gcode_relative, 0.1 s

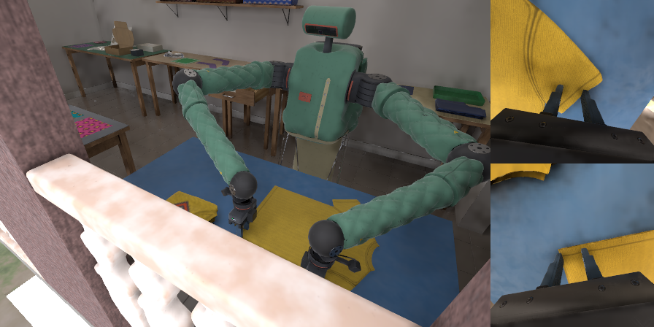R 829 5 14, 0 0 -100, -100 -1 0, 35. L 901 287 15, 0 0 -100, 100 0 0, 35. Base. Camera 1367 322 725, -72 -42 -56, -51 86 1

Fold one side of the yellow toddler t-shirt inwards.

T1 G91 G1 X-0.8 Y-0.1 Z0.8 A0.0 B0.0 C0.0 S25.2
T2 G91 G1 X-1.7 Y-0.4 Z0.8 A0.0 B0.0 C0.0 S24.9
